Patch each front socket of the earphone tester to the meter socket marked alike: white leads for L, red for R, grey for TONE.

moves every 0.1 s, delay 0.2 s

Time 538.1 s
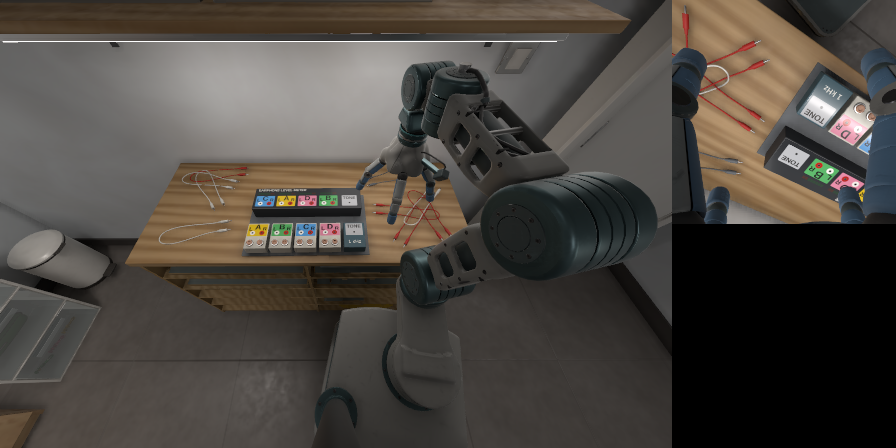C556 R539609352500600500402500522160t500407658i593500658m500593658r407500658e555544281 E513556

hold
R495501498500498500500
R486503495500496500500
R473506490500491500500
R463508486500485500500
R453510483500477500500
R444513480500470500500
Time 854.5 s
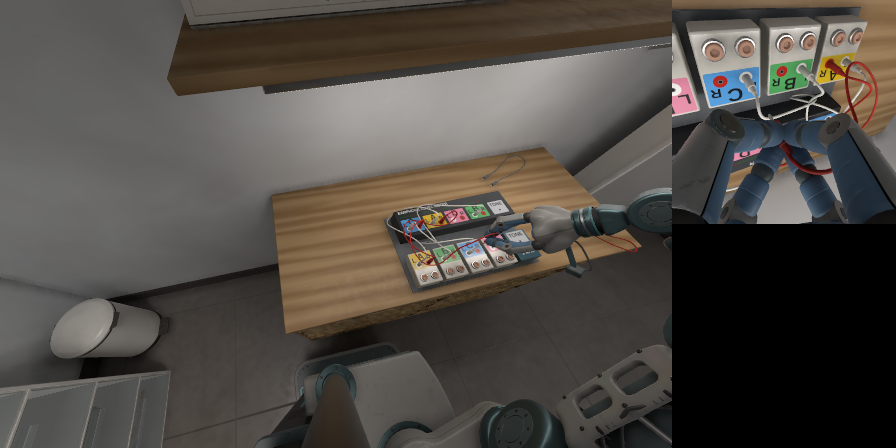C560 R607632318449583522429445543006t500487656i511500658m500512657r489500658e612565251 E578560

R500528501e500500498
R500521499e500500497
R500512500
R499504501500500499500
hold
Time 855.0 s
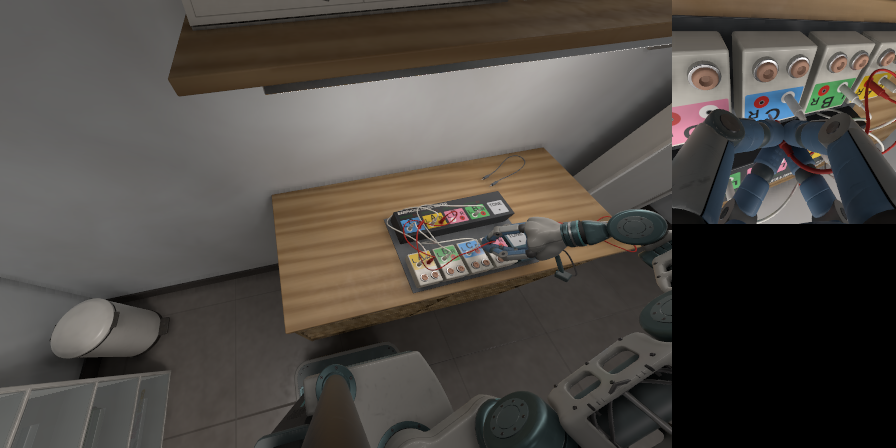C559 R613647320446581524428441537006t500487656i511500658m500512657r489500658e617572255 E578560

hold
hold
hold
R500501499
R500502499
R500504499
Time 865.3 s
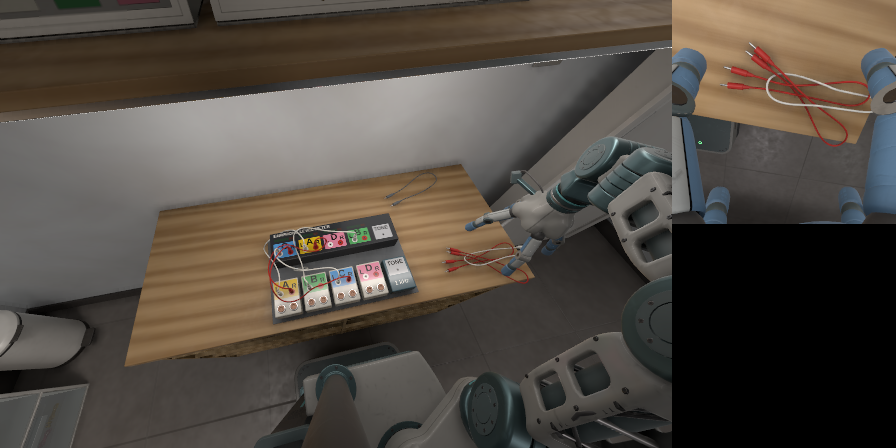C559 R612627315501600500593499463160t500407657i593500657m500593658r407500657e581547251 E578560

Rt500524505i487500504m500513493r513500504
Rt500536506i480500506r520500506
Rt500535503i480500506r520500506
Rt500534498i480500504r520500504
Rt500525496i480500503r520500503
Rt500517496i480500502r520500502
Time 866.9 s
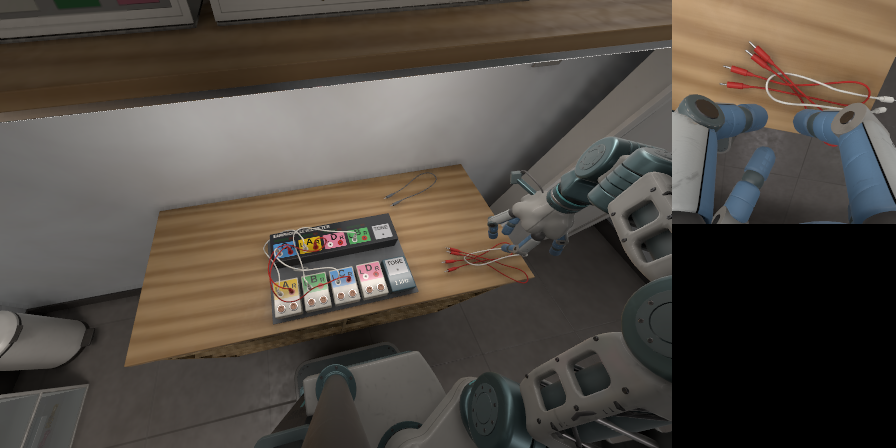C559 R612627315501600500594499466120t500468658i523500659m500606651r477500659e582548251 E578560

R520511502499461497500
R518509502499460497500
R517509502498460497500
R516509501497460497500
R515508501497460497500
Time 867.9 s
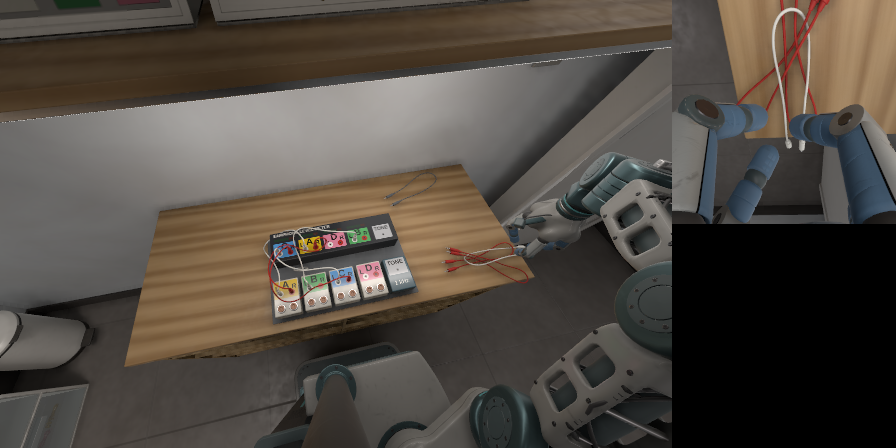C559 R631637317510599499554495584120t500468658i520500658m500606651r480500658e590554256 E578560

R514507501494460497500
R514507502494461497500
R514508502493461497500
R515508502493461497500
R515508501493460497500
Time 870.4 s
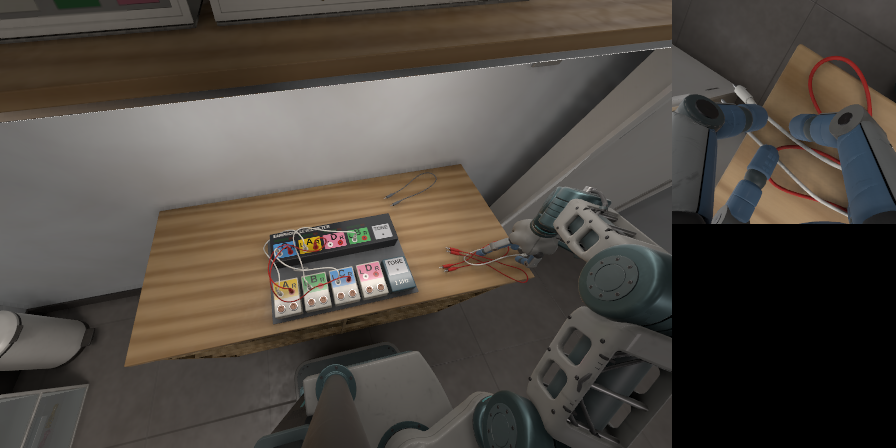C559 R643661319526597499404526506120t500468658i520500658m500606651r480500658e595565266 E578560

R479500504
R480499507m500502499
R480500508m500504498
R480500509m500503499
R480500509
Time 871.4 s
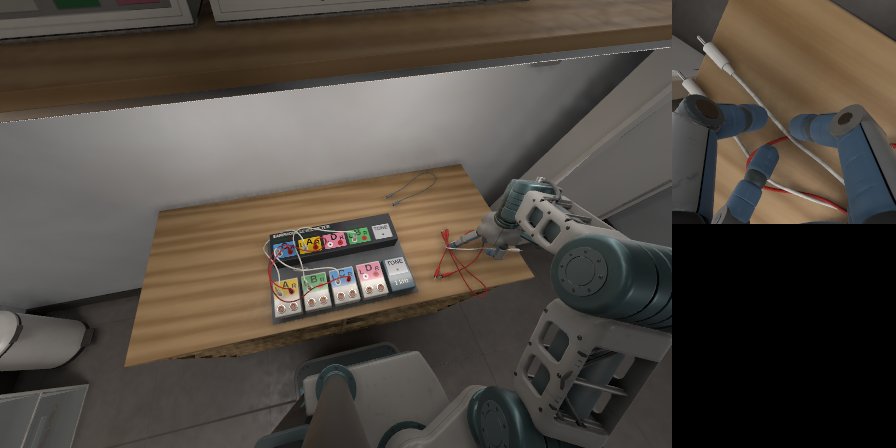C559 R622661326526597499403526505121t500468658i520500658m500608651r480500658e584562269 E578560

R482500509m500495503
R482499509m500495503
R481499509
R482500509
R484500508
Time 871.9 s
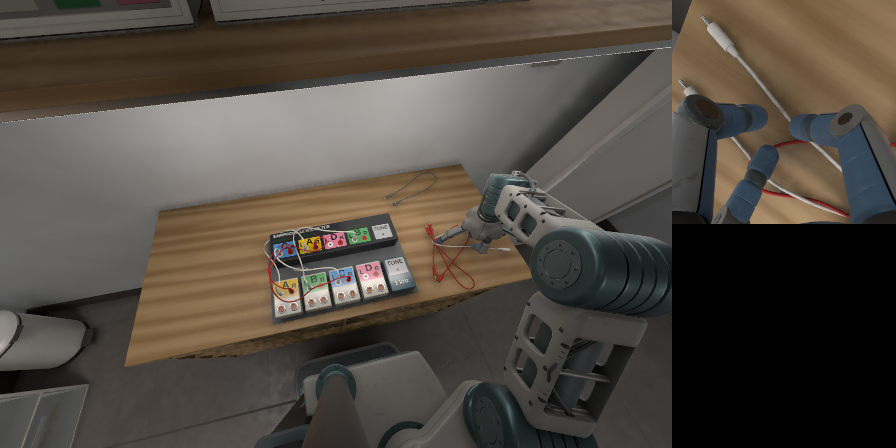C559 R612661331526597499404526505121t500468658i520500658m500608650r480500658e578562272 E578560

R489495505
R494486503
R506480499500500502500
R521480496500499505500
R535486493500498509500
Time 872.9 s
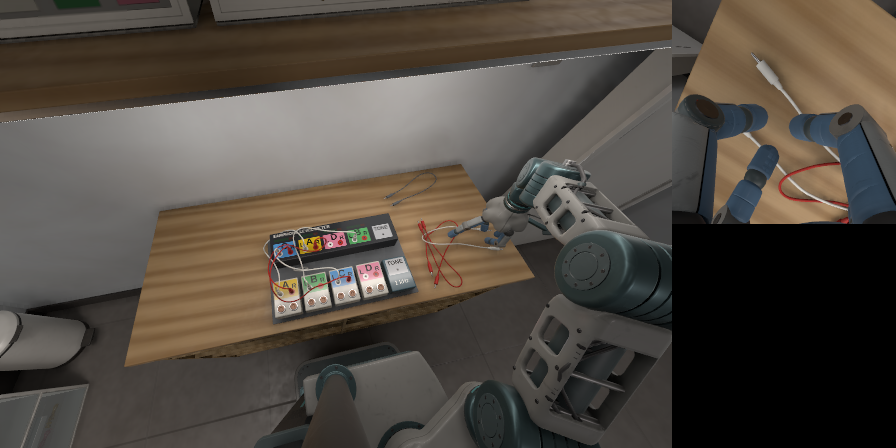C559 R620653331510599499401510502120t500468658i520500658m500607650r480500658e587563270 E578560

R499500500
R502500499
R513500497500499503500
R524501494500499507500
R526502494501499507500
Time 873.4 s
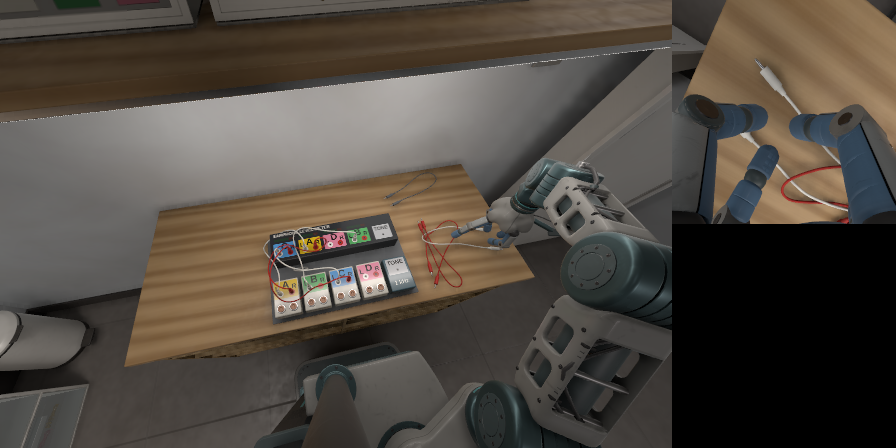C559 R622653331508600500400508502120t500468658i520500658m500607650r480500658e589563270 E578560

R519501496501499504500
R508500498
hold
R500500500
hold
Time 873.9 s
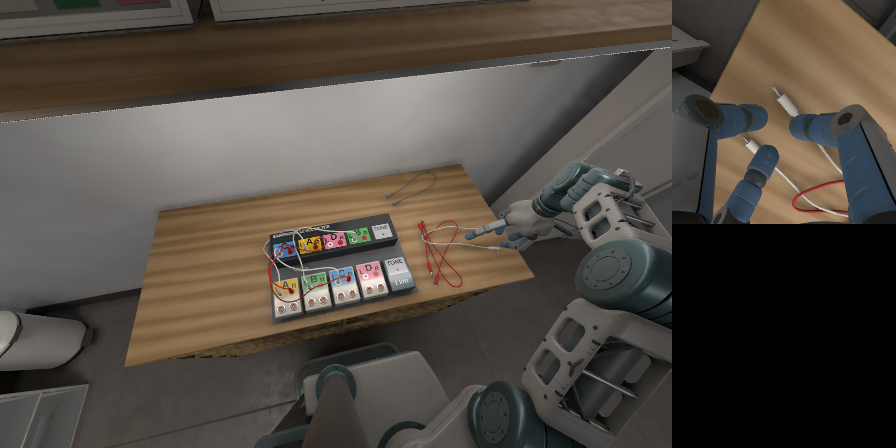C559 R631654329500600500400500500120t500468658i520500658m500607650r480500658e598567268 E578560

hold
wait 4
R500510496500505501500
R500519492500509501500
R501523492499509500500
R500519495500506500500
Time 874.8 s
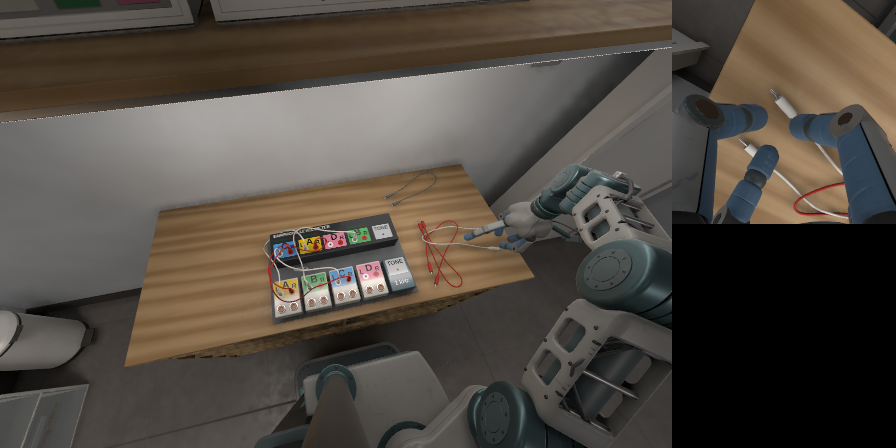C559 R631656328500600500400500505120t500468658i520500658m500607650r480500658e598567268 E578560

R499515498
R500511498
R500507500
R500505501
R500503500t500500499
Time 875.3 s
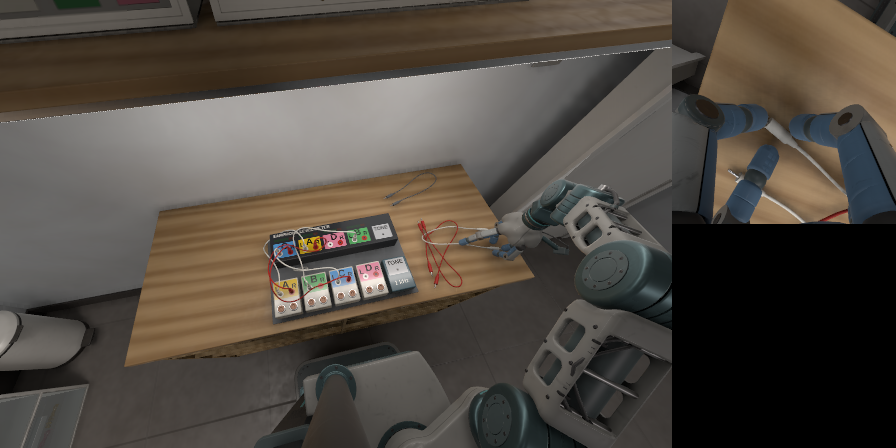C559 R631665326500600500401500512120t500468658i520500658m500607650r480500658e599569269 E578560

R500503499t500499499
hold
Rt500498500
R500501500t500498501
Rt500499502i501500500
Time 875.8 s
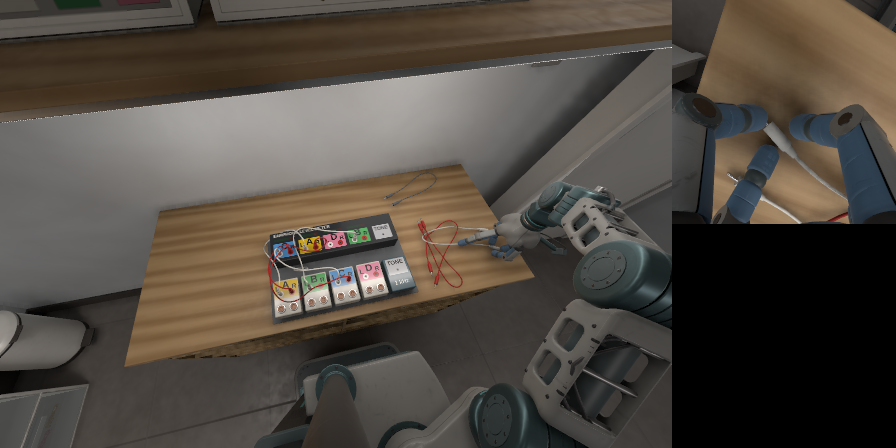C559 R631666326500600500401500512120t500467657i520500658m500607650r480500658e599570269 E578560

Rr500500499
Rt500496501i497500499r504500499
Rt500501500i492500500r508500500
Rr508500500
Rt500504499i492500499r508500499
Rt500504498i493500498r509500498
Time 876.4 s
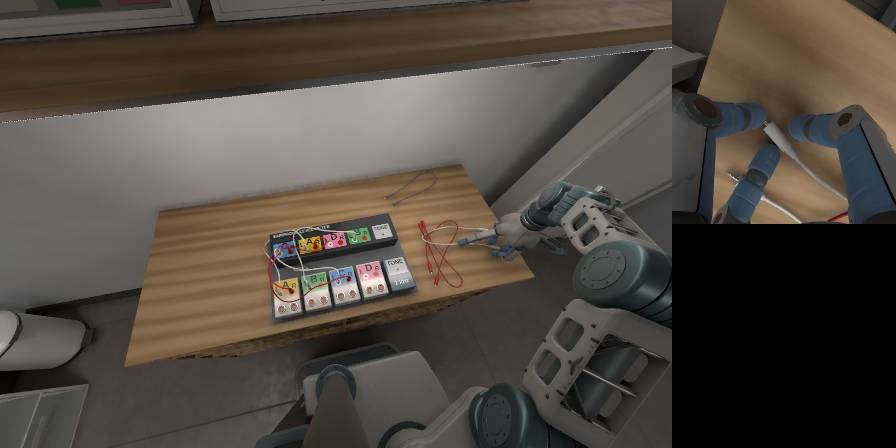C559 R631666326500600500401500512122t500465658i518500657m500607650r483500657e599570269 E578560

Rt500505498i489500497r510500498
hold
Rt500501500r512500496
Rt500500501i486500494r515500493
Rt500498502i483500491r517500491
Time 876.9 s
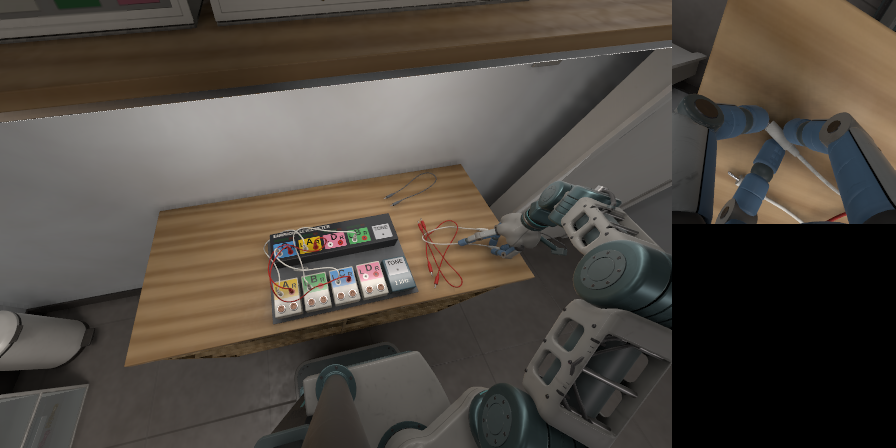C559 R631666326500600500401500512119t500469657i513500659m500607650r488500659e599570269 E578560

Rt500497502
hold
hold
R500499499499496500500
R500494499499491500500
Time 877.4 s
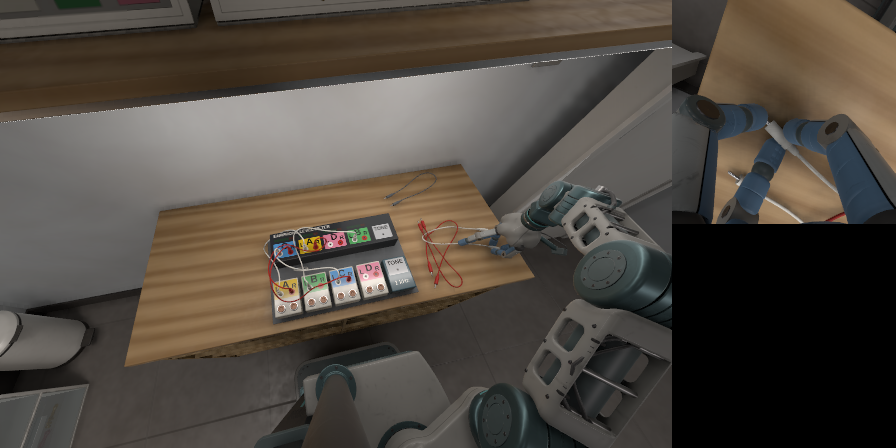C559 R631666327500600500401500512121t500467659i513500659m500607650r488500659e599570269 E578560

R500490500500483501500t500501498i494500496r505500496
R500489500501478501500i491500494
R500493500500476500500t500501499i490500494
R500498500500477500500i486500492r510500494
R500500500500486500500i483500490r515500492
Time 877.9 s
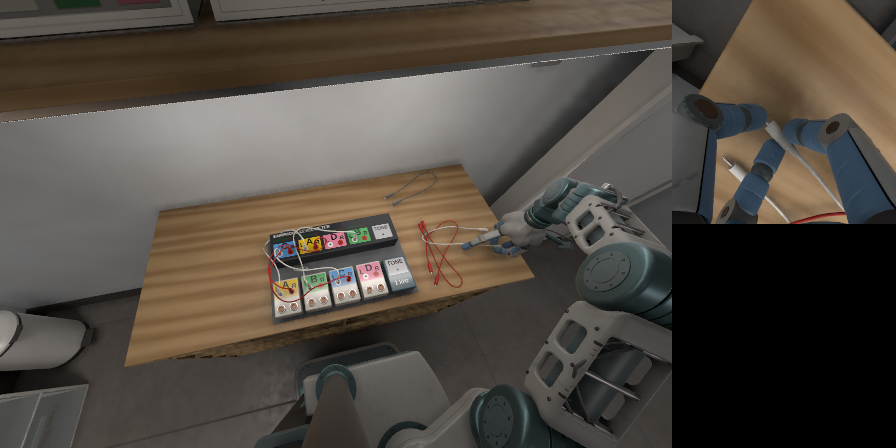C559 R631662326499600500401499490120t500467657i513500659m500607650r487500659e599569268 E578560

R501500500500495500500r517500490
hold
hold
hold
Ri494500498m500485507r510500496
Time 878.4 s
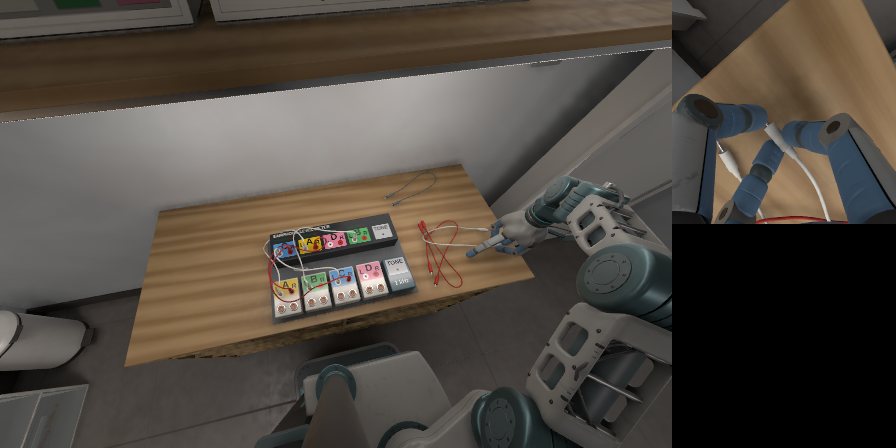C559 R631662326500600500405499468120t500467657i511500657m500607650r487500658e600569268 E578560

Ri491500496m500487506r514500494
Ri487500495m500481508
Ri486500493m500481507r516500492
Ri484500491m500480506r517500490
Ri483500490m500480505
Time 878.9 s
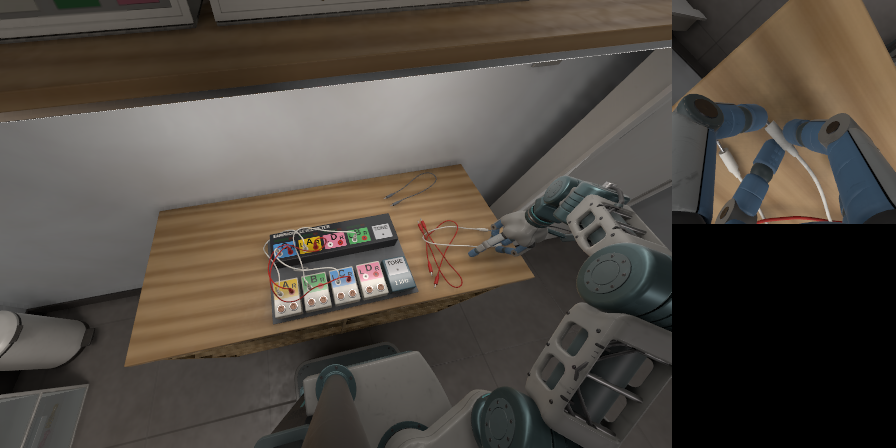C559 R631662326500600500405499469105t500467658i512500659m500591658r487500659e599569268 E578560

Rm500480503
Rm500480502
Ri483500490m500480501
Rm500480500
hold
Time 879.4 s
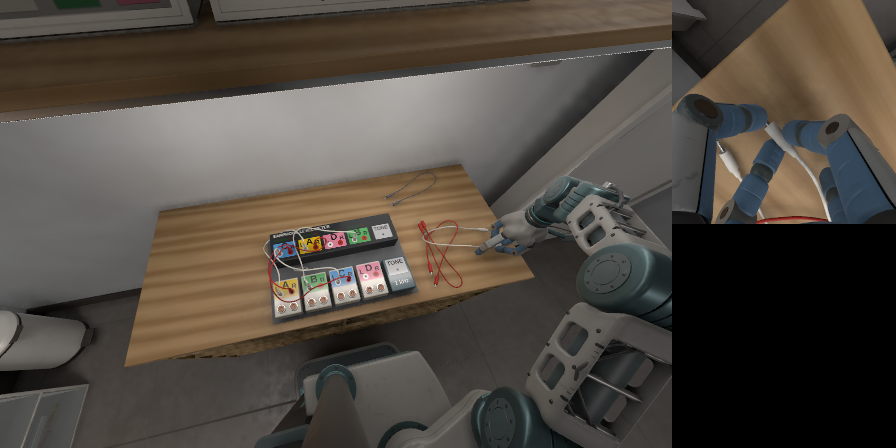C559 R631662326500600500405499469075t500467658i512500658m500562664r487500659e599569268 E578560

hold
Ri495500497m500497499r507500497
Ri492500495m500480496r512500494
Ri488500493m500482497r516500491
Ri484500491m500484498r517500491
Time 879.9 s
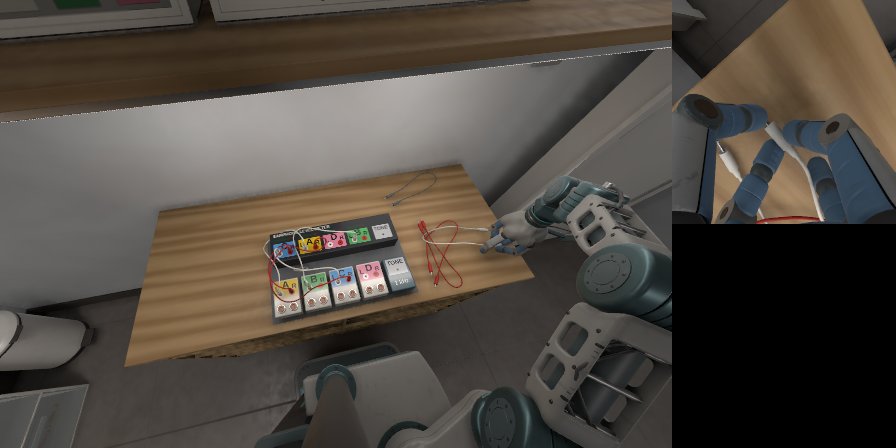C559 R631662326500600500405499469059t500467658i512500658m500545663r487500659e599569268 E578560

Ri483500490m500486498r517500490
Rm500486497r517500490
Ri483500490m500486496
Rm500487496
hold
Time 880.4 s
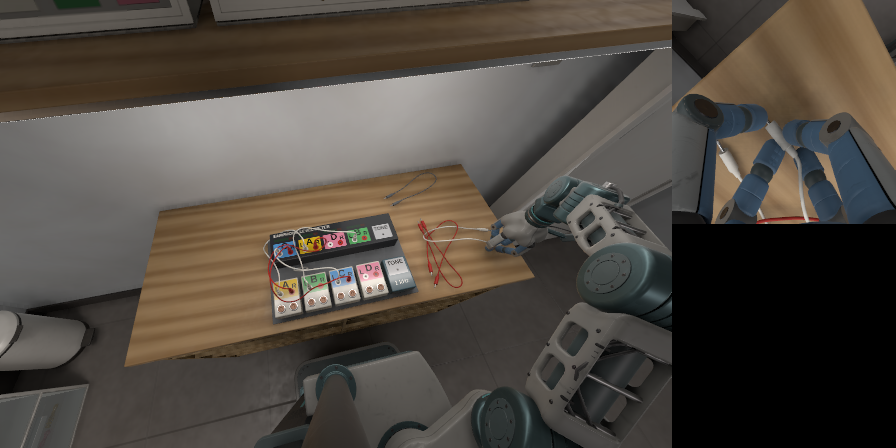C559 R631662326500600500405499469039t500467658i512500658m500525661r488500658e599569268 E578560

hold
Ri492500497m500488496r509500496
Ri488500495m500487496r513500494
Ri486500494r516500491
Ri484500492m500492497r517500490
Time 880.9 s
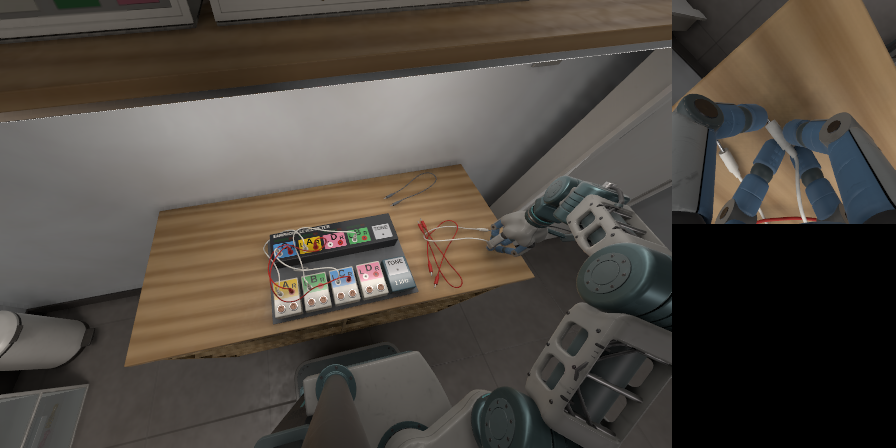C559 R631662326500600500405499469032t500467658i513500658m500519659r487500658e599569268 E578560

Ri483500490
Rr517500490
hold
hold
hold
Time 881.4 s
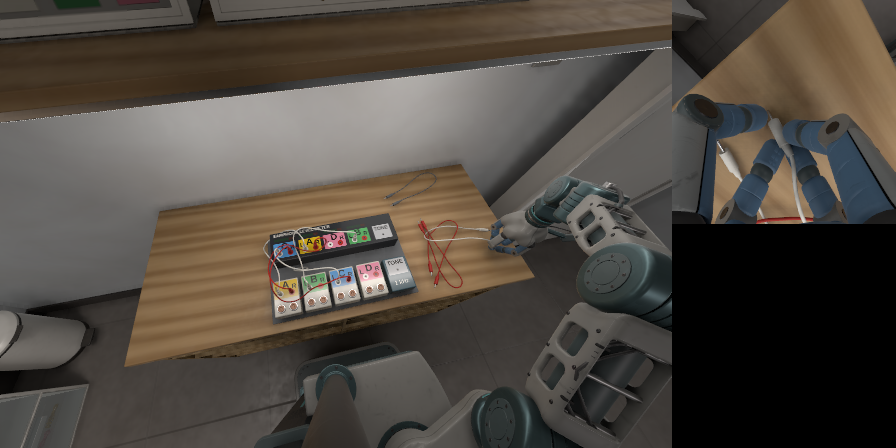C559 R631662326500600500405500469029t500467658i512500658m500515659r488500658e599569268 E578560

Rt500513502i492500496r509500496
Ri488500493r514500493
Rt500515500i485500491r517500490
Rt500510498i483500490
Rt500508497
Rt500511496i483500490r517500490
hold
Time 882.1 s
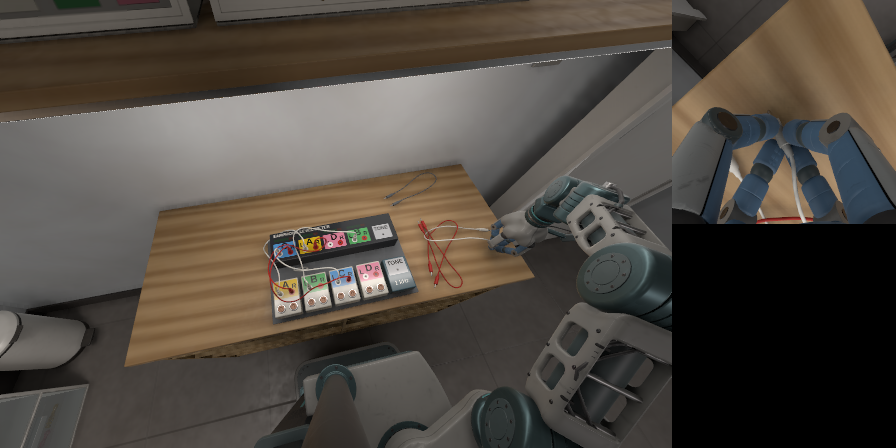C559 R631662326500600500405500469015t500481659i512500658m500515659r488500658e599569268 E578560

hold
Rt500505498i492500497r508500496
Rt500507496i488500495r513500494
Rt500509495i485500493r516500492
Rt500511493i483500491r517500491
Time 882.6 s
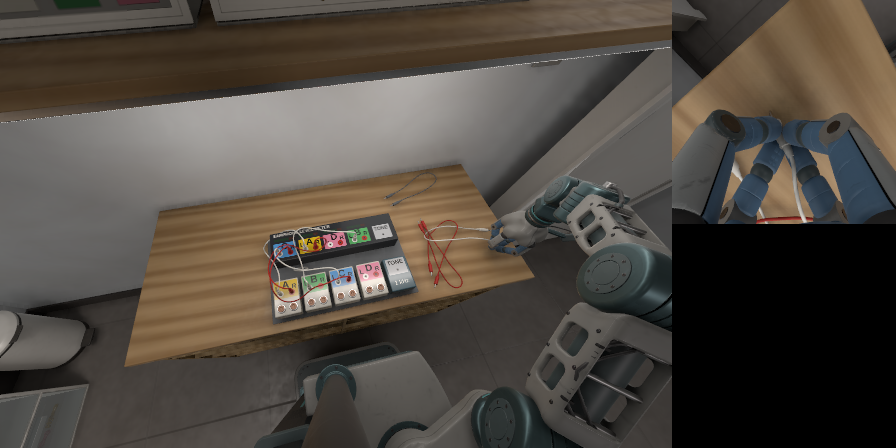C559 R631662326500600500405500469013t500484659i512500658m500515659r487500658e599569268 E578560

Rt500513493i483500490r517500490
Ri481500489m500480489r519500489
Rt500522487i465500475m500465475r535500475
Rt500530479i454500460m500454461r546500460
Rr545500460
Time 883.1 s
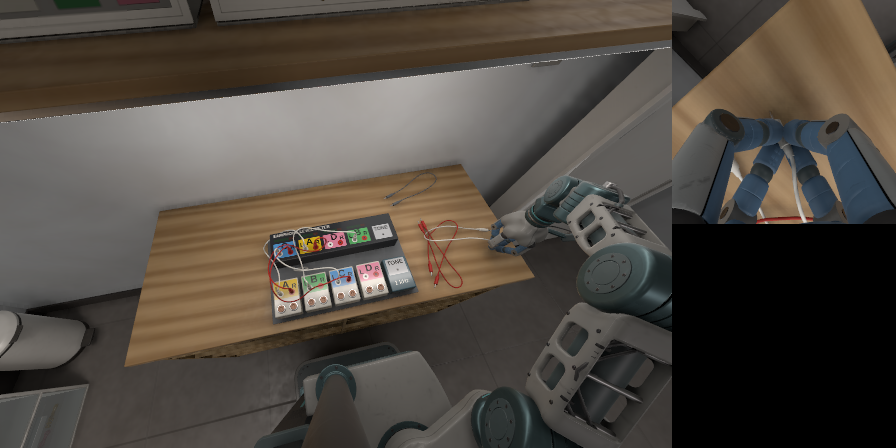C559 R631662326500600500405500469010t500486657i512500658m500515659r488500658e599569268 E578560

Ri455500460
hold
R499500499
R499498499
R500493500
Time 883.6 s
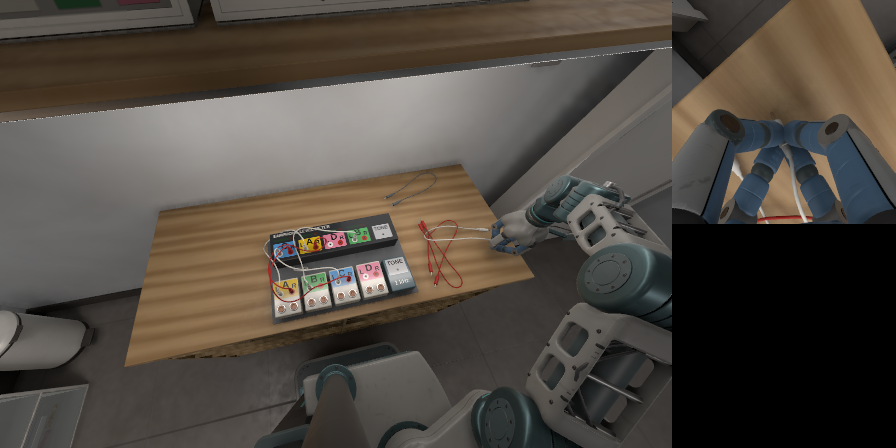C559 R631661327500600500405500469006t500488656i511500658m500513658r488500658e599569268 E578560

R501488500
R500484500
R500483500
R500483500
R500485500
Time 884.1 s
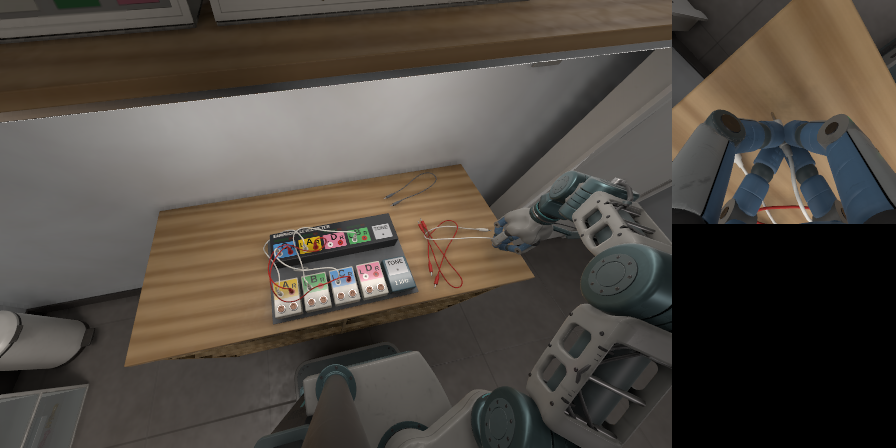C559 R631657326500600500405500469005t500488655i511500658m500513657r488500658e599567267 E578560

R500488500
hold
hold
hold
hold
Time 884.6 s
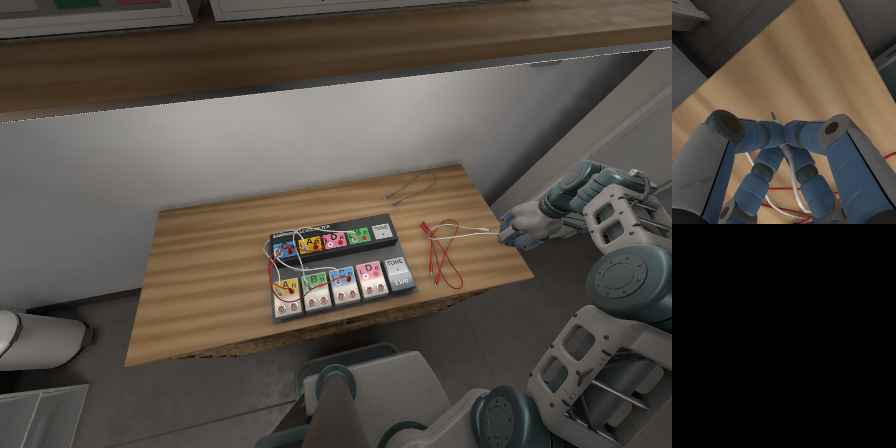C559 R631650326500600500405500469005t500488655i511500658m500513657r488500658e598565266 E578560

hold
R493494505502502499500
R485489511503505499500
R476483516504508499500
R471481519505511499500
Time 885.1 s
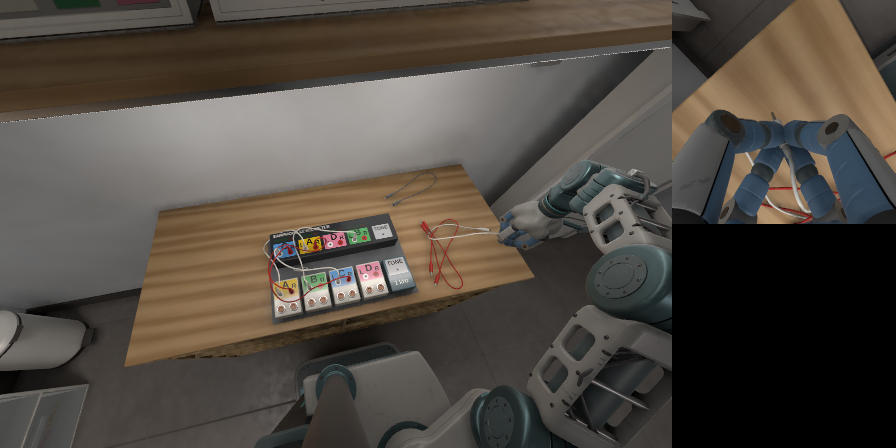C559 R630650327500600501405500470005t500488655i511500658m500513657r488500658e597565265 E578560

R463479521507513499500
R457478521507516499500
R452479516507519500500e476486492
R448483510506520501500
R447487502505522502500
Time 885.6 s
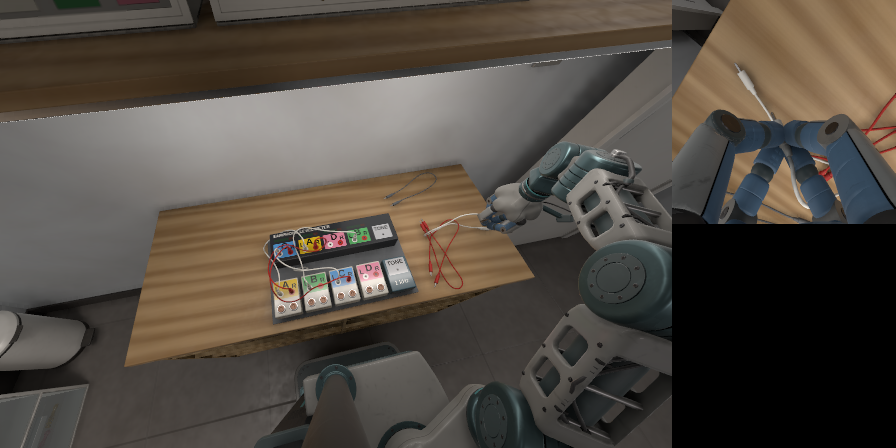C559 R614640337503599511401504491005t500488655i511500658m500513657r488500658e587558265 E578560

R444490498504523503500
R444492495503524504500
R445493493503525505500
R445493492503526505500
R446491490504526505500
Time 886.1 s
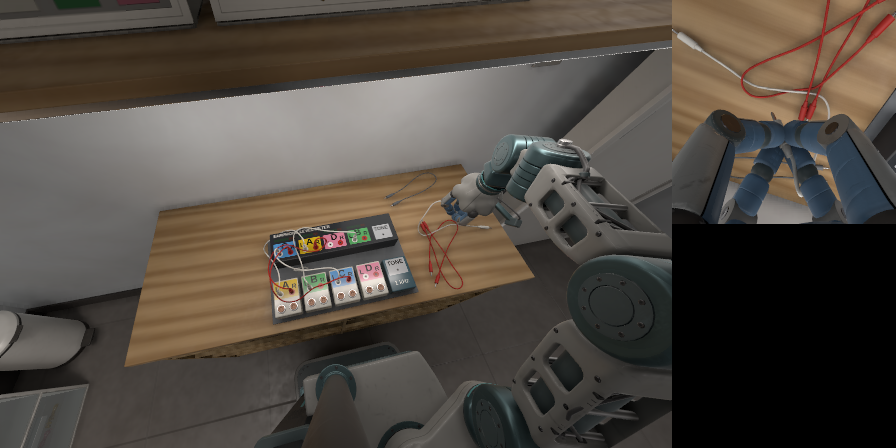C559 R585633339506598518405500531005t500488655i511500658m500513657r488500658e574551258 E578560

R450484485506526504500
R458476478509527504500
R473467471512528505500
R489460466515528506500
R503457465516527506500
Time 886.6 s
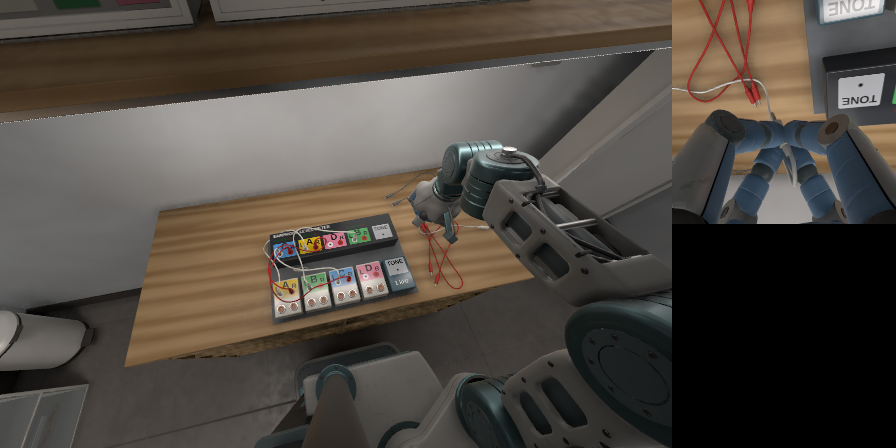C560 R559626332508596525430488570005t500488655i511500658m500513657r488500658e564544247 E578560

R512457467516527507500
R518456470517526508500
R521455473517525509500
R524454478515524511500
R526453485512524512500
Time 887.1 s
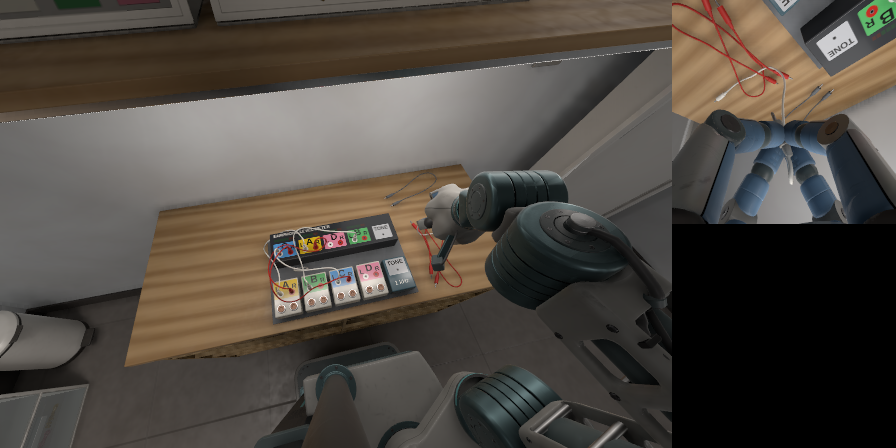C559 R560604316515587548473457586005t500488655i511500658m500513657r488500658e573542219 E578560

R528452491510523513500
R528452496510522514500
R531453500510521513500
R532453503510520513500
R532454505510518513500
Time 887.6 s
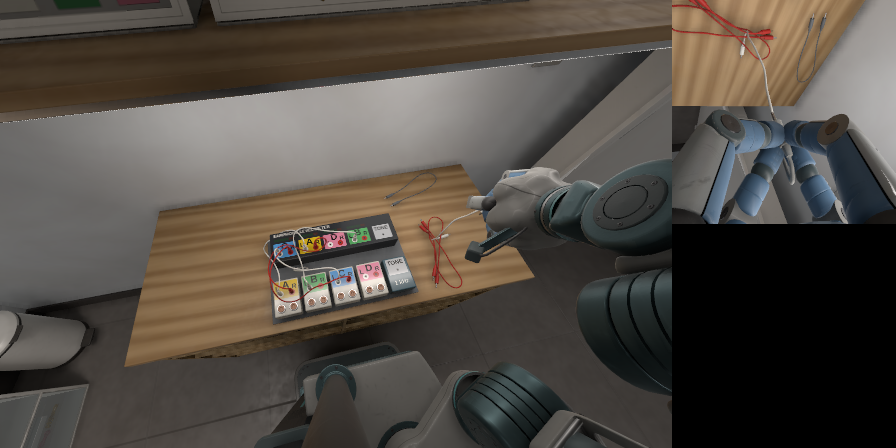C559 R573579309518578560520437575005t500488655i511500658m500513657r488500658e580546209 E578560

R533454505510517512500
R533454505510516511500
R531454505510514511500
R530456505509512510500
R528459504508510508500e486497537
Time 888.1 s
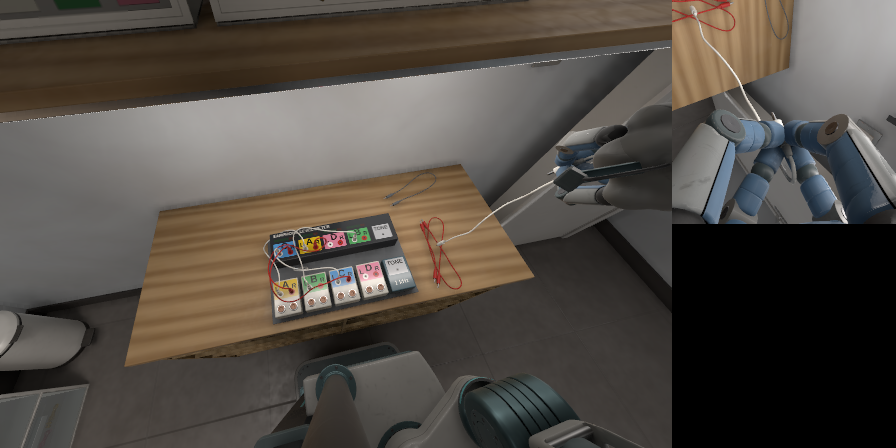C559 R590554311521572566557436552005t500488655i511500658m500513657r488500658e573543213 E578560

R522467505507508506500e486498536
R517474504505506504500e491499528
R514479501504505503500
R511484501503503502500
R506491502
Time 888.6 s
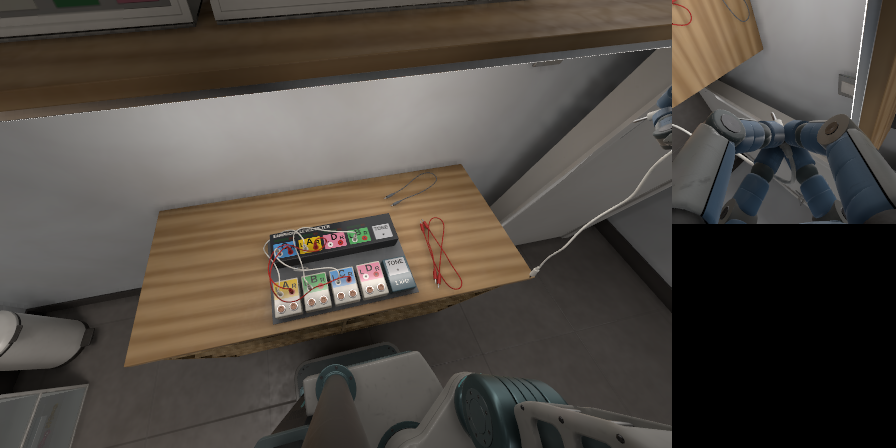C560 R603535313522566572573440533005t500488655i511500658m500513657r488500658e568541228 E578560

hold
hold
hold
hold
R500500500501501500500
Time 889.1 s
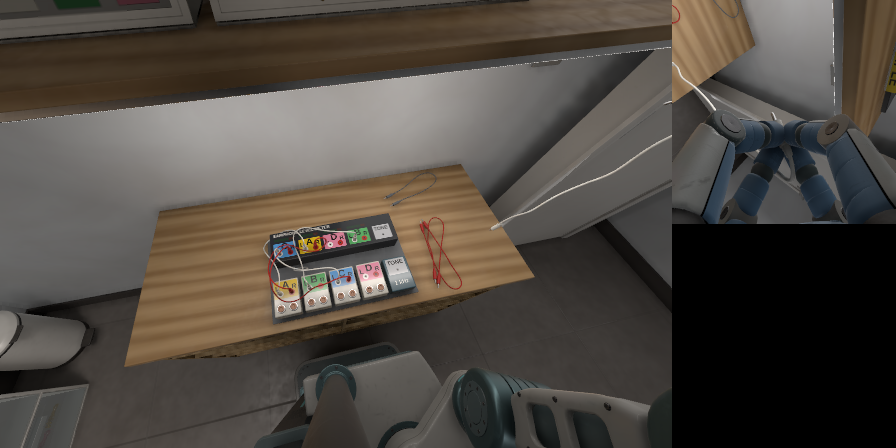C559 R606531313523565573575441529005t500488655i511500658m500513657r488500658e568542232 E578560

hold
hold
hold
hold
hold
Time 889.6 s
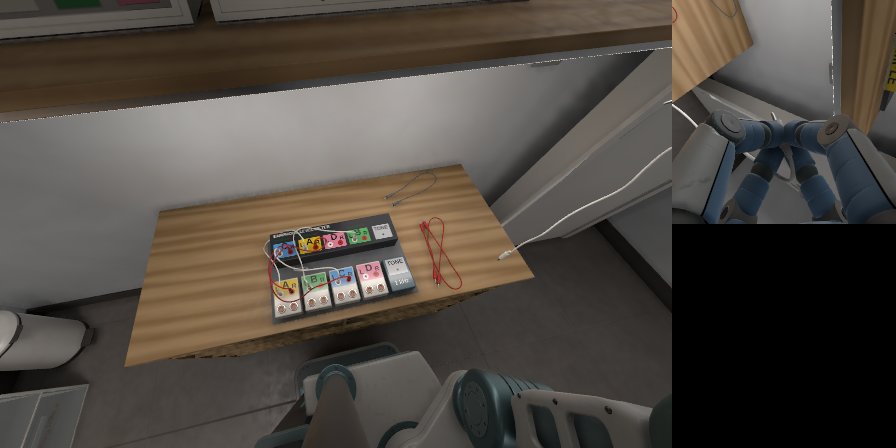C559 R606531313524564573575440528005t500488655i511500658m500513657r488500658e568542232 E578560

hold
hold
hold
hold
hold
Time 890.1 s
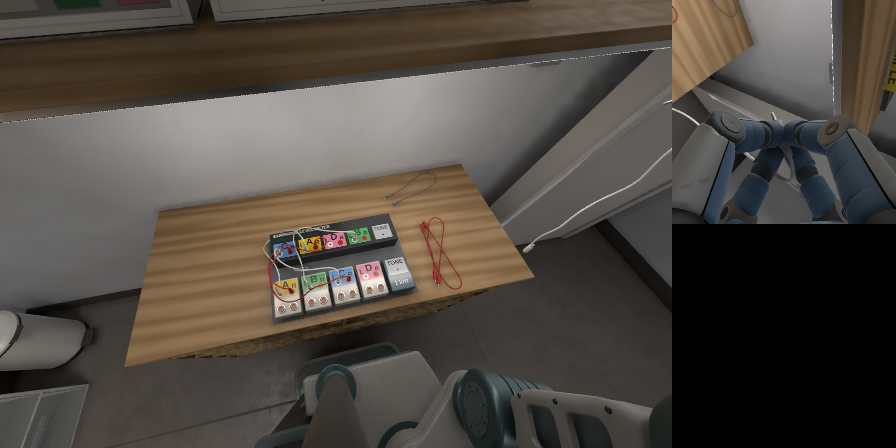C559 R606531313524564573575440528005t500488655i511500658m500513657r488500658e568542232 E578560

hold
hold
hold
hold
hold
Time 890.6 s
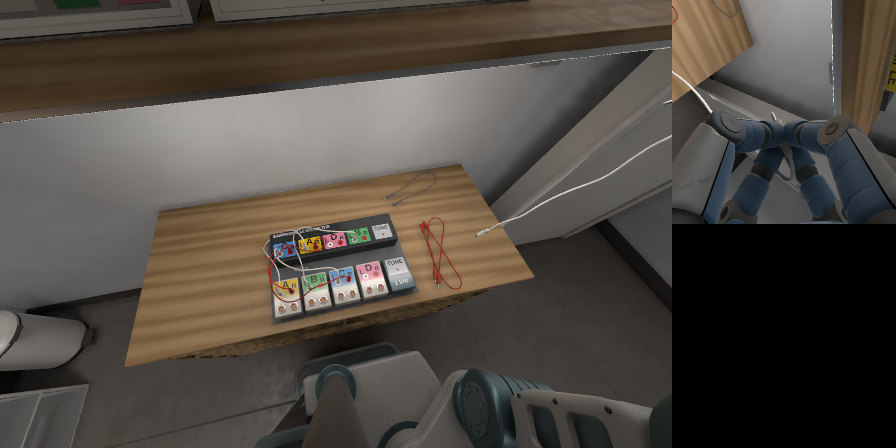C559 R606531313524564573575440528005t500488655i511500658m500513657r488500658e568542232 E578560

hold
hold
hold
hold
hold
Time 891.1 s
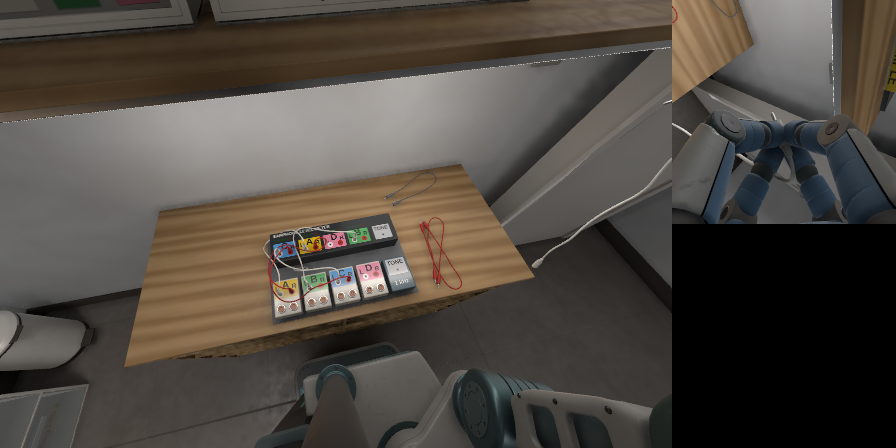C559 R606531313524564573575440528005t500488655i511500658m500513657r488500658e568542232 E578560

hold
hold
hold
hold
hold
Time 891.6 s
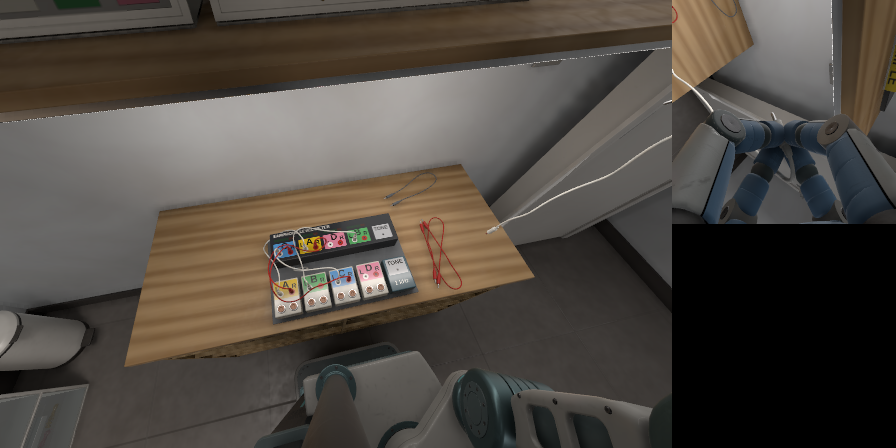C559 R606531313524564573575440528005t500488655i511500658m500513657r488500658e568542232 E578560

hold
hold
hold
hold
hold
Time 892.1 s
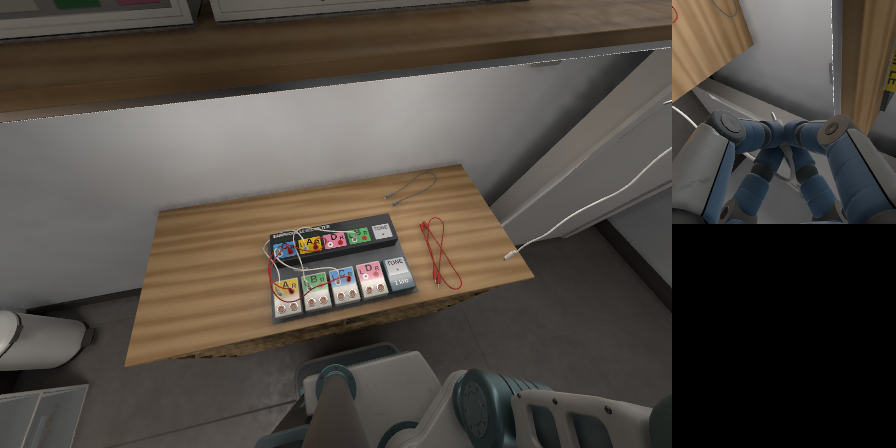C559 R606531313524564573575440528005t500488655i511500658m500513657r488500658e568542232 E578560

hold
hold
hold
hold
hold
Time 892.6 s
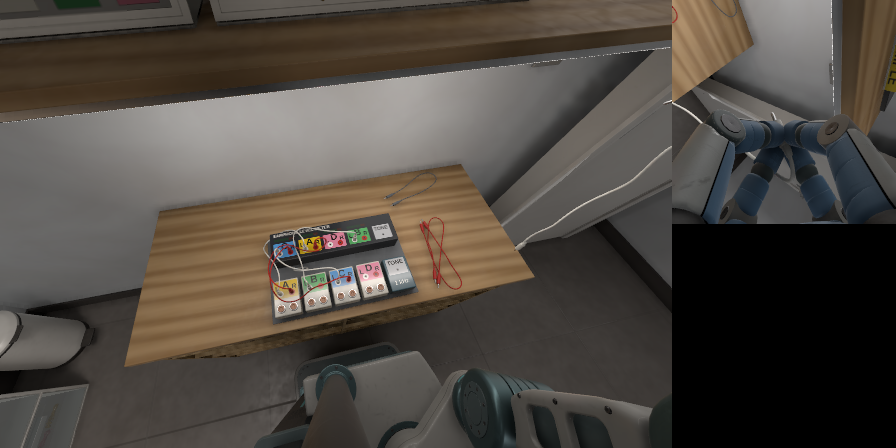C559 R606531313524564573575440528005t500488655i511500658m500513657r488500658e568542232 E578560

hold
hold
hold
hold
hold
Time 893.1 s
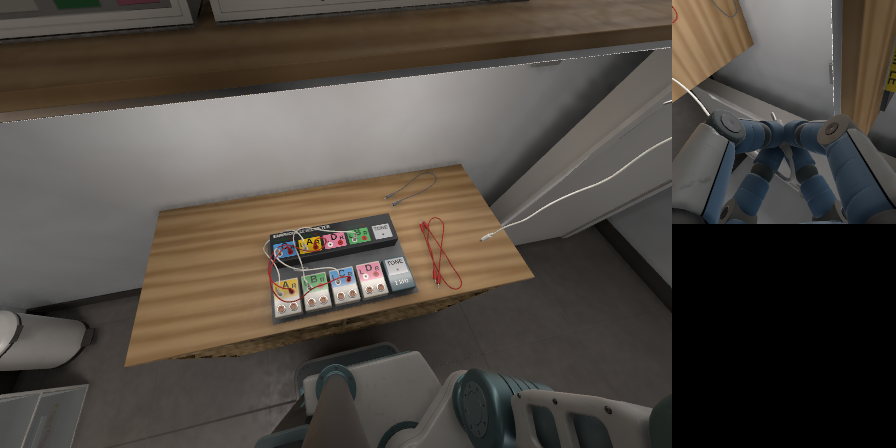C559 R606531313524564573575440528005t500488655i511500658m500513657r488500658e568542232 E578560

hold
hold
hold
hold
hold
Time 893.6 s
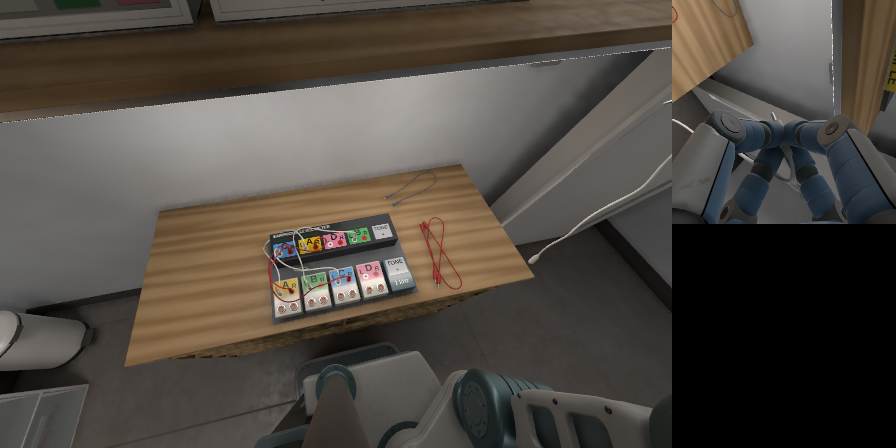C559 R606531313524564573575440528005t500488655i511500658m500513657r488500658e568542232 E578560

hold
hold
hold
hold
hold
